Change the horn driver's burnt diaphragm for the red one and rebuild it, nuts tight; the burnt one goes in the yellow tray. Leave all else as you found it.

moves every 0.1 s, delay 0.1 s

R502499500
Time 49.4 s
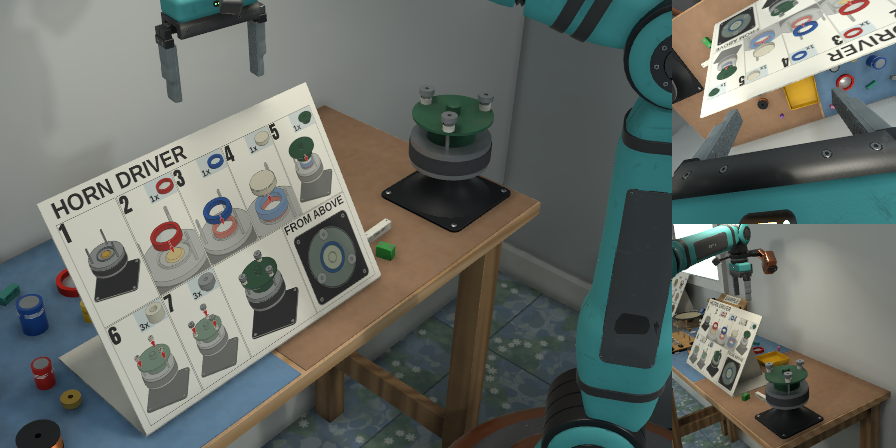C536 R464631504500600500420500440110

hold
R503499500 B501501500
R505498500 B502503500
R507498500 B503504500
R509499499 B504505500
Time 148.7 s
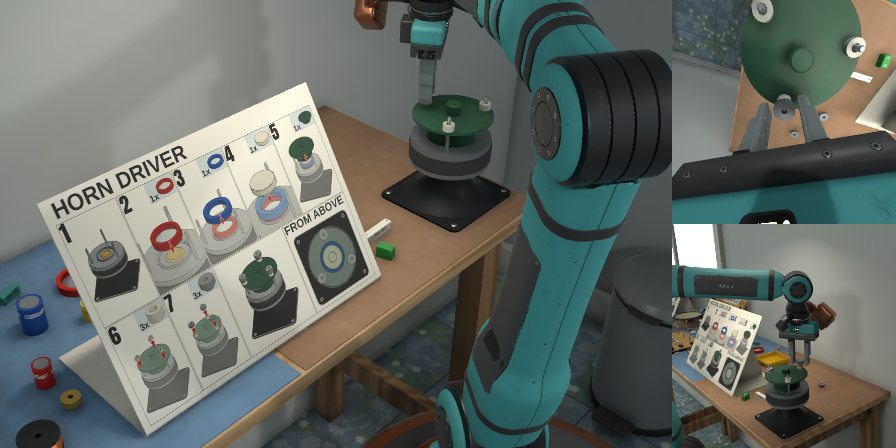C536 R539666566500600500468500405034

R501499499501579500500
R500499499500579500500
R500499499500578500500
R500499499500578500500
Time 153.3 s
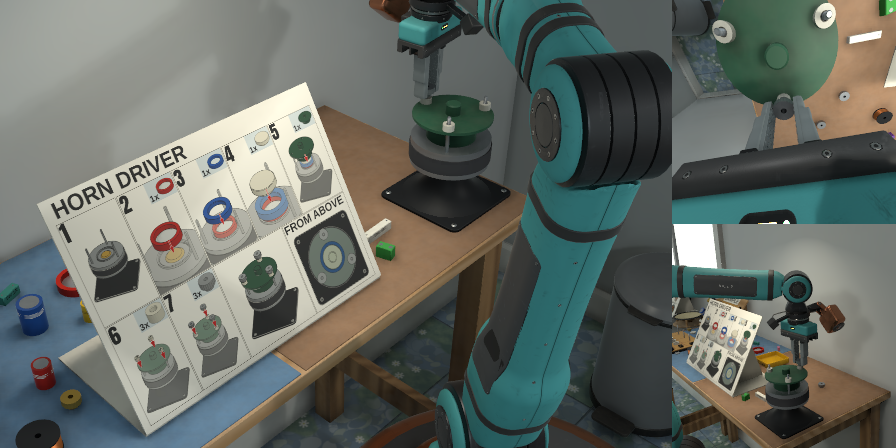C536 R539665566500600500446500416023

R501499499500422500500
R501499499500422500500
R501499499500421500500
R501499499500421499500
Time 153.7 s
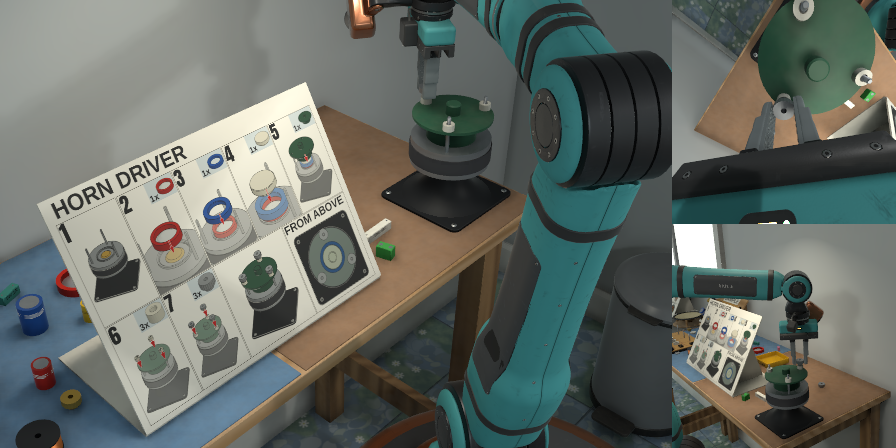C536 R539665566500600500536500407023

R501499499500421499500
R501499499500425500500
R501499499500440500500
R501499500500458500510
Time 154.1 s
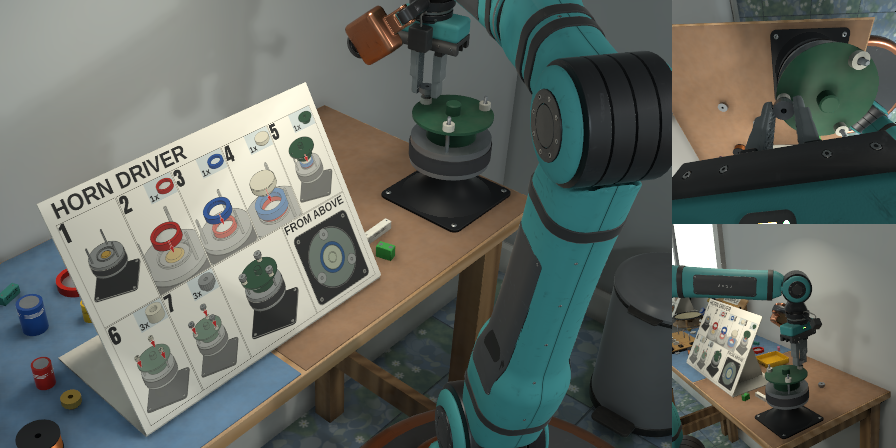C536 R539665566500600500589500454023

R501499500500476499500
R501499500500492499500
R500499499500518500500
R500499499500543500500
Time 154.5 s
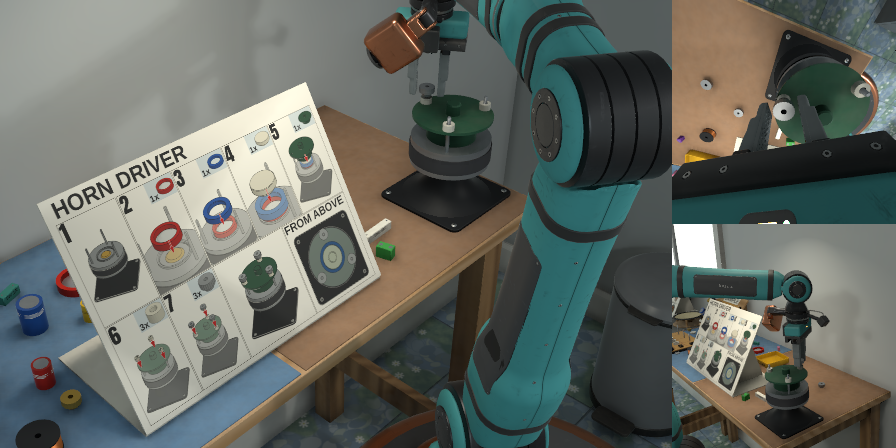C536 R539665566500600500598500479033

R500499499500562500500
R501499499500572500500
R501499499500575500500
R501499499501576500500
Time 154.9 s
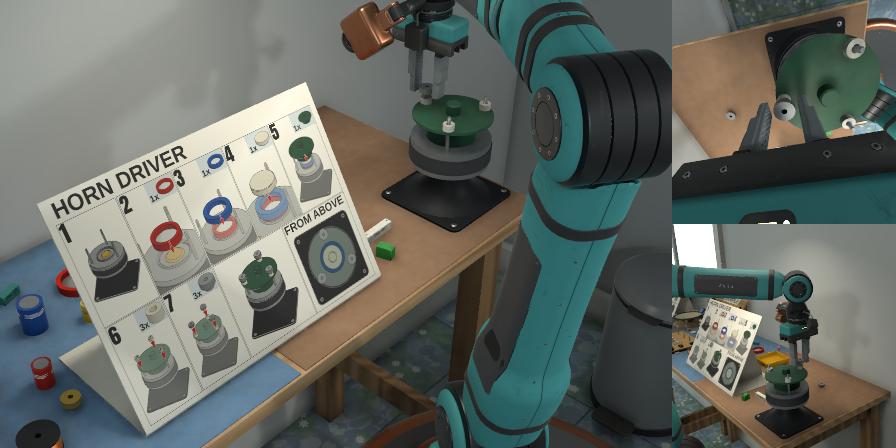C536 R539665566500600500567499426033

R500499499501576500500
R500499499501576500500
R500499499501576500500
R501499499501576500500
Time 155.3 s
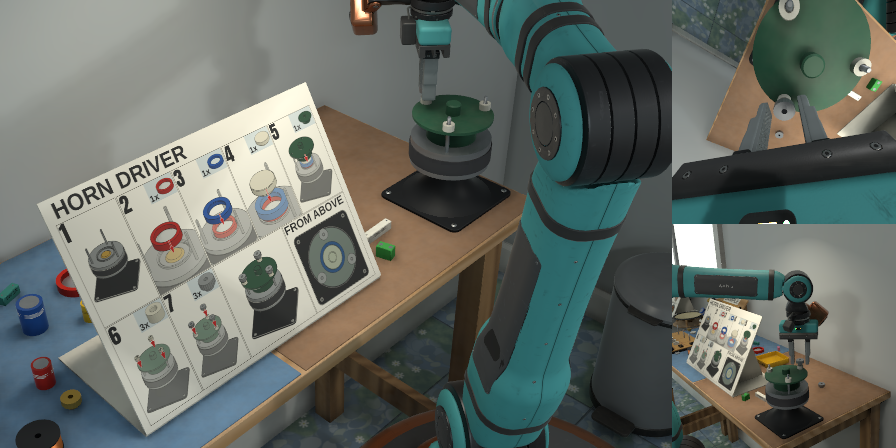C536 R539665566500600499482500402033

R501499499501576500500
R501499499501576500500
R500499499501576500500
R500499499500577500500
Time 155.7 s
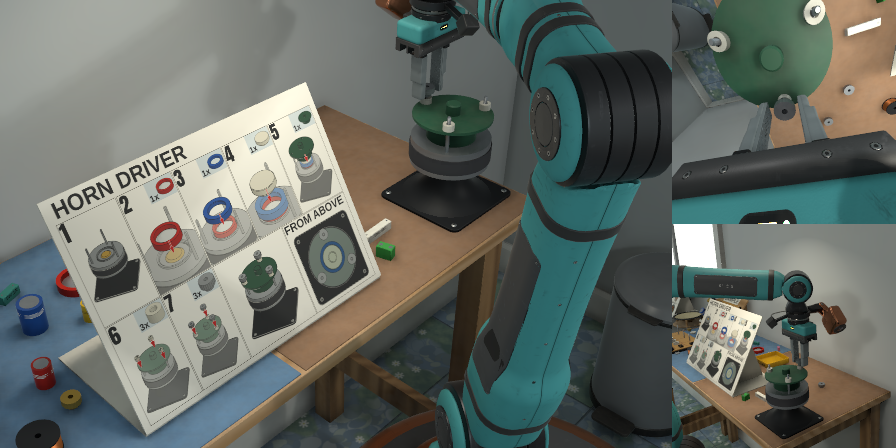C536 R539665566500600500422500437033

R500499499500577500500
R500499499500576500500
R500499499500576500500
R500499499500573499500
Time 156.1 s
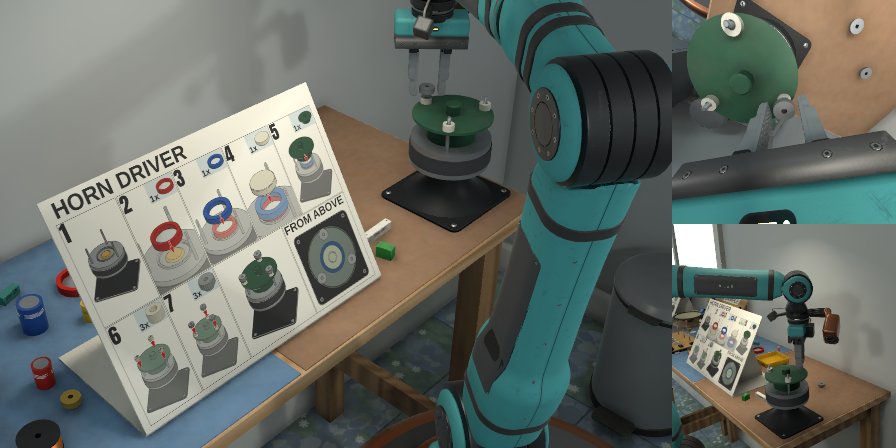C536 R539665566499600500401499513033

R500499499500559499500
R501499499500542499500
R501499499500524500500
hold
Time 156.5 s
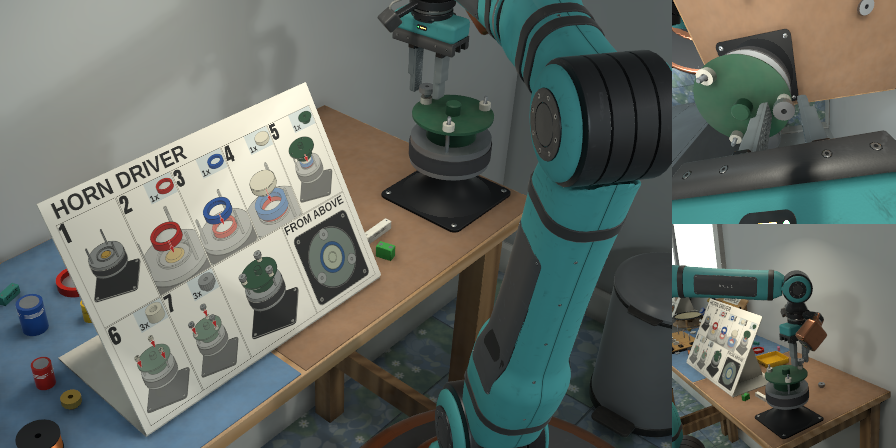C536 R539665566500600500427500568033

R500499499500504500500
R500499499500501500479
hold
hold
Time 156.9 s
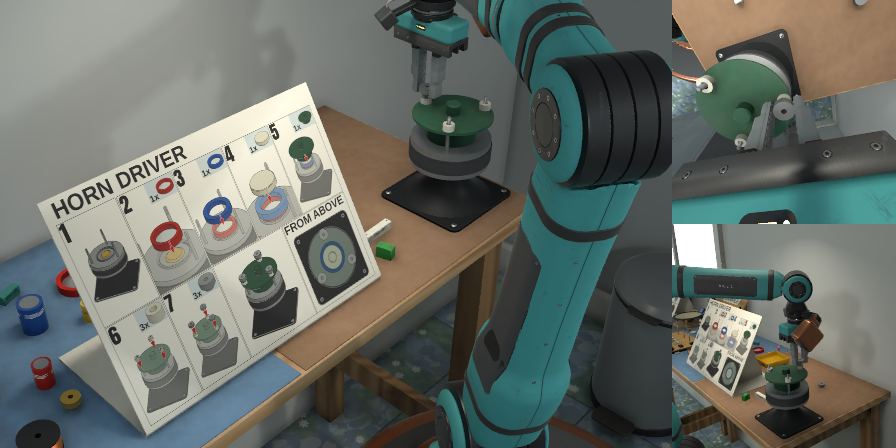C536 R539665566500600500431500573024

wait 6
R501498498
hold
hold
R501498498500477500500
R501498498500454500500
R501498498500435500500
R501498498500428500500
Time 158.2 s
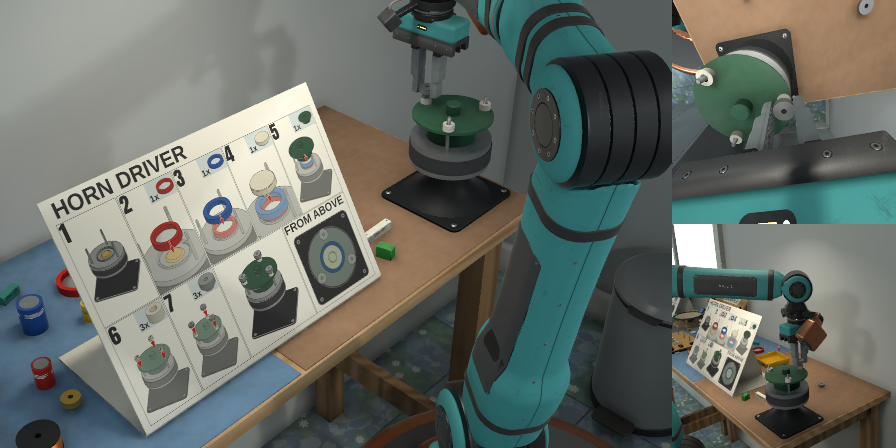C536 R539665566500600500420500560024

R501497498500425500500
R501497498500424500500
R501497498500423500500
R501497498500423500500
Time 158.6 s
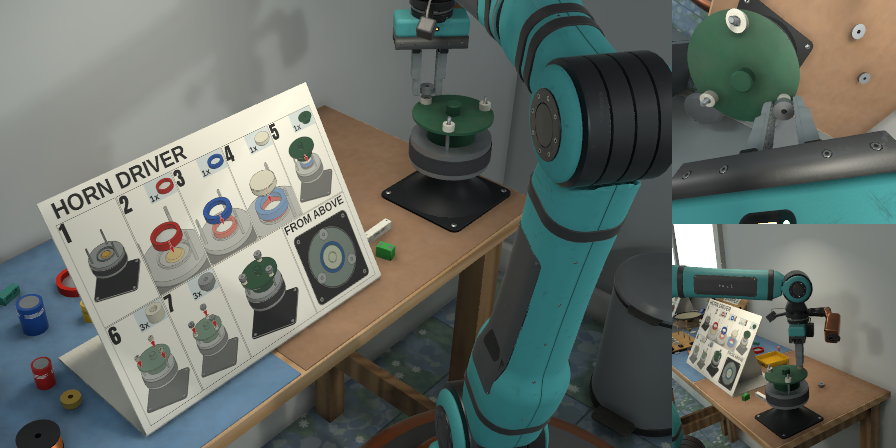C536 R539665566500600500403500477024

R501497498500423500500
R501497498499423500500
R501496498499423500500
R501496498499423500500
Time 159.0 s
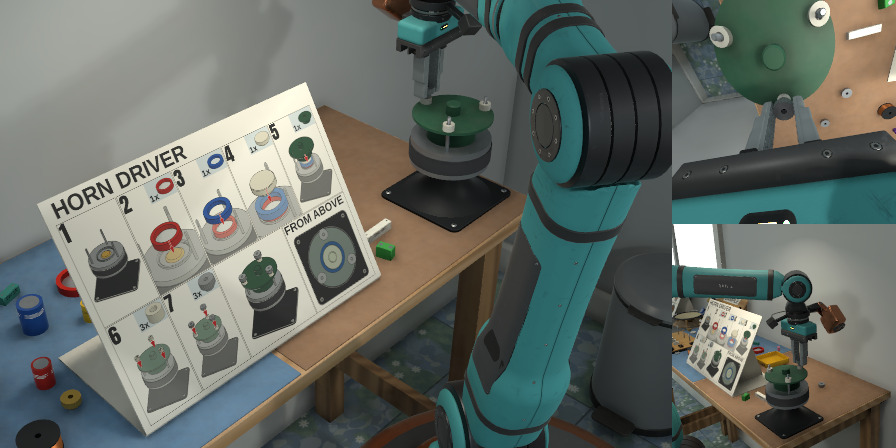C536 R539665566500600500450500413024

R501496498499423500500
R501496498499423500500
R501496498499423500500
R501495498499423500500
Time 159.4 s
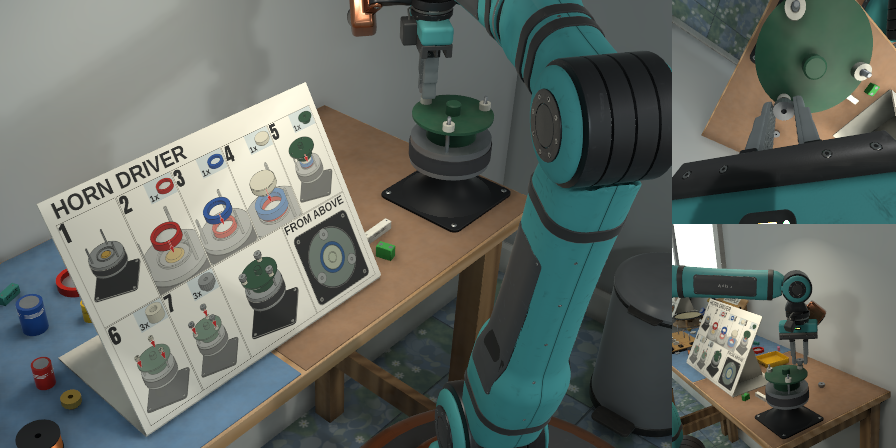C536 R539665566500600500519500402024

R501495498499423500500
R501495498500426499500
R501495498500440499500
R501495498500457499500
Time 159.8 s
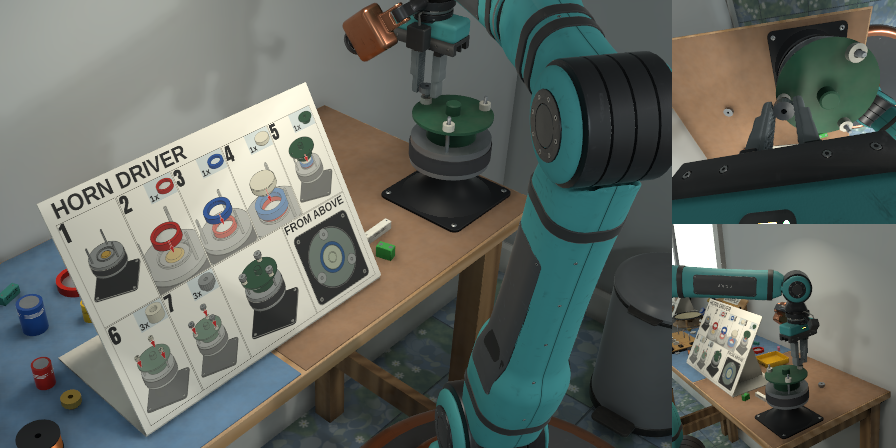C536 R539665566500600500584501446024

hold
R501498499499488500500
hold
hold
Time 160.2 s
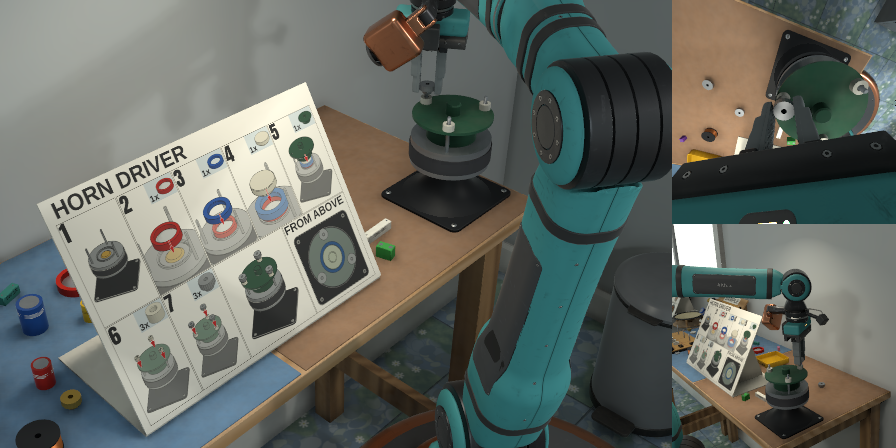C536 R539664566500600500598500480024

hold
hold
R500494499
R500488499500501499500
R498481501500506500500
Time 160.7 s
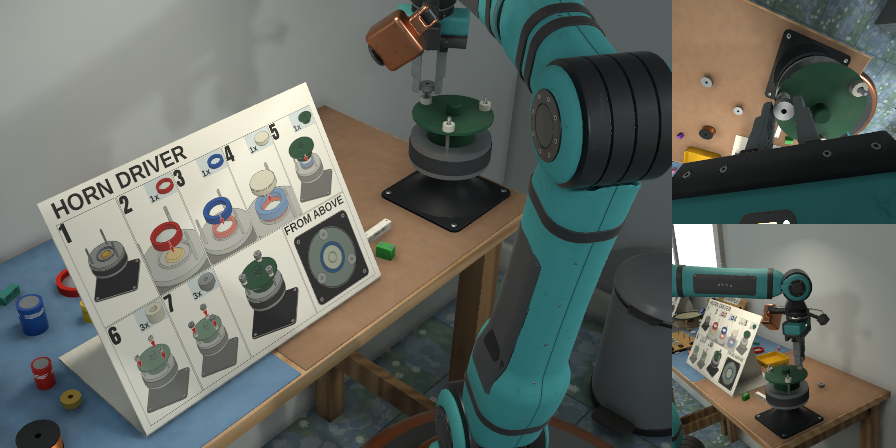C536 R539664566500600500598500481024

R494478505500514500500
R487482511500529500500
R480489516500543500500
R474495521500555500500
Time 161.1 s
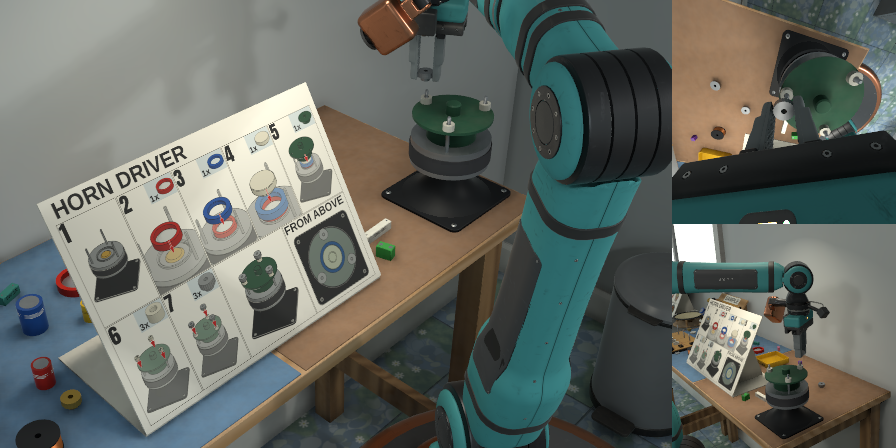C536 R537658567500600500595500469024

R471499524501563500500
R469504526501567500500
R469511527501569500500
R468528527501569501500
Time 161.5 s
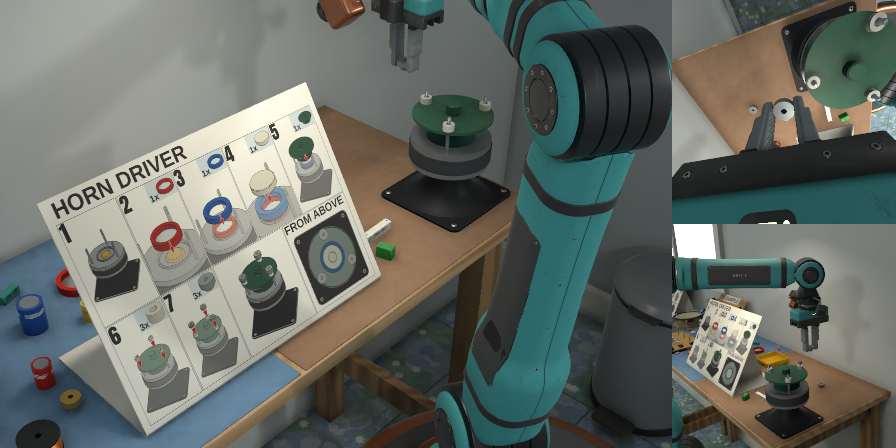C536 R529658574501600499559499420024

R468545527501570501500
R468562526501570500500
R469573525501568500500
R472579522501560500500
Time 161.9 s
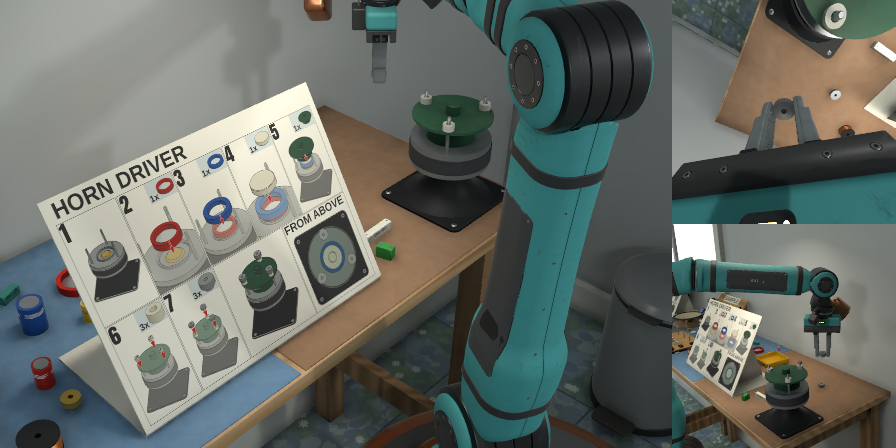C536 R518672584500600499480499402024

R477580518502549500500
R485575512501534500500
R491566506501520500500
R496550502501510501500
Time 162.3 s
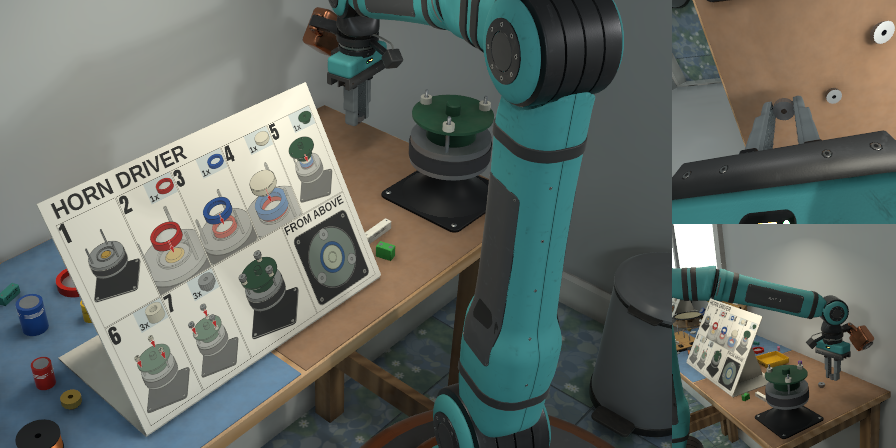C536 R512693590500600499437500422024

R499534500
R500518499
hold
hold
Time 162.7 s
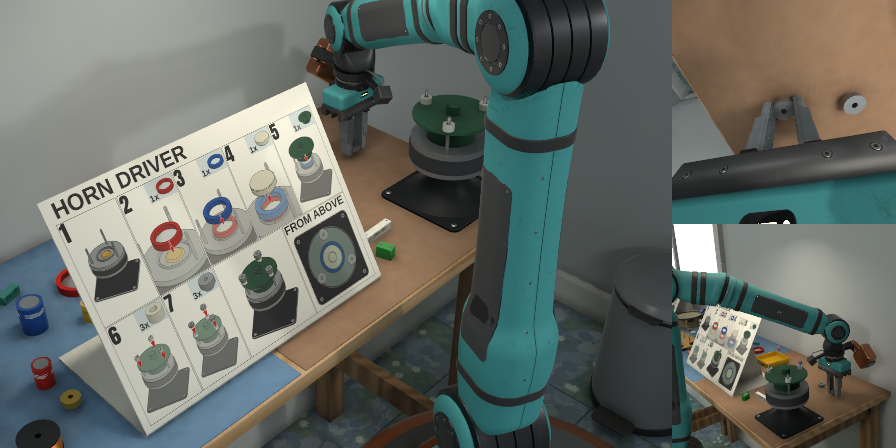C536 R511707591500600500430500428024

hold
hold
R500499499500500500513
hold
